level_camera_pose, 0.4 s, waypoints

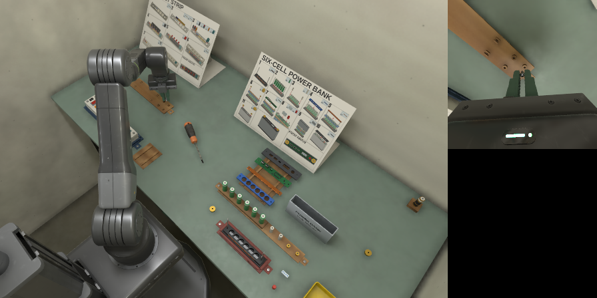R -244 1066 957, 0 100 1, 100 0 8, 8. Base. Camera 1944, 1 84 54, 100 -1 0
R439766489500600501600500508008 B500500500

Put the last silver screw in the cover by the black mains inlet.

R426760490500600500578500563000
